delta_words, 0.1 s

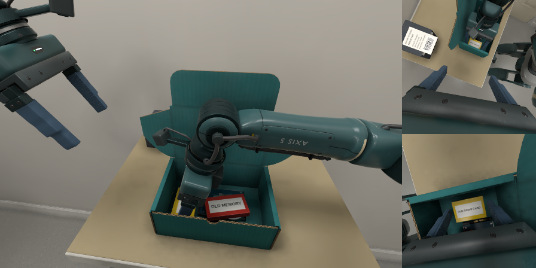R -32 355 250, -28 96 3, 13 0 99, 82. L -188 160 262, 42 91 2, 4 0 -100, 97. Base. Camera 377, 0 58 81, 100 0 0

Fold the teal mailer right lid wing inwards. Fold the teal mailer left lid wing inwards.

R right 1 up 38 L right 0 B500500500
